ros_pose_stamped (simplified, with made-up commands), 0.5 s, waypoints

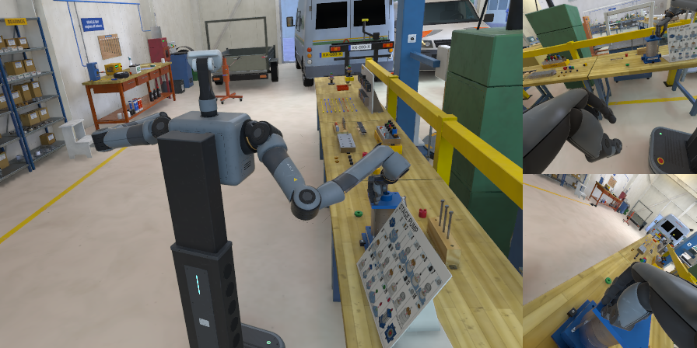R 252 -580 238, 6 5 -100, 83 55 8, 1, tips 16 36 123, 24 53 124, 6 55 124, -14 43 56. L 335 381 283, -33 -27 -91, -65 76 0, 15, tips 17 -24 124, 25 -69 125, 6 -44 75, -13 -40 67. Base. Camera -1135 -792 933, 83 41 -38, 42 -90 -7
right_pose: {position: {x: 0.2524, y: -0.5797, z: 0.2384}, orientation: {x: 0.471, y: 0.881, z: 0.038, w: 0.015}}
right_gripper: {position: 0.0015}
right_thumb: {thumb_x: 0.0160, thumb_y: 0.0359, thumb_z: 0.1227}
right_index: {index_x: 0.0240, index_y: 0.0530, index_z: 0.1237}
right_middle: {middle_x: 0.0056, middle_y: 0.0548, middle_z: 0.1235}
right_ring: {ring_x: -0.0136, ring_y: 0.0430, ring_z: 0.0559}
left_pose: {position: {x: 0.3346, y: 0.3806, z: 0.2830}, orientation: {x: 0.337, y: -0.916, z: 0.073, w: 0.205}}
left_gripper: {position: 0.0154}
left_thumb: {thumb_x: 0.0166, thumb_y: -0.0243, thumb_z: 0.1235}
left_index: {index_x: 0.0255, index_y: -0.0686, index_z: 0.1253}
left_middle: {middle_x: 0.0056, middle_y: -0.0438, middle_z: 0.0748}
left_ring: {ring_x: -0.0131, ring_y: -0.0401, ring_z: 0.0672}
base: {forward: 0.0000, left: 0.0000, turn_left: 0.000}

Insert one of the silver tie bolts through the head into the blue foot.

right_pose: {position: {x: 0.2524, y: -0.5797, z: 0.2365}, orientation: {x: 0.471, y: 0.881, z: 0.038, w: 0.015}}
right_gripper: {position: 0.0045}
right_thumb: {thumb_x: 0.0159, thumb_y: 0.0335, thumb_z: 0.1232}
right_index: {index_x: 0.0241, index_y: 0.0552, index_z: 0.1240}
right_middle: {middle_x: 0.0056, middle_y: 0.0559, middle_z: 0.1237}
right_ring: {ring_x: -0.0135, ring_y: 0.0431, ring_z: 0.0559}
left_pose: {position: {x: 0.3347, y: 0.3807, z: 0.2830}, orientation: {x: 0.337, y: -0.916, z: 0.073, w: 0.205}}
left_gripper: {position: 0.0157}
left_thumb: {thumb_x: 0.0167, thumb_y: -0.0243, thumb_z: 0.1235}
left_index: {index_x: 0.0251, index_y: -0.0687, index_z: 0.1253}
left_middle: {middle_x: 0.0056, middle_y: -0.0433, middle_z: 0.0750}
left_ring: {ring_x: -0.0131, ring_y: -0.0399, ring_z: 0.0673}
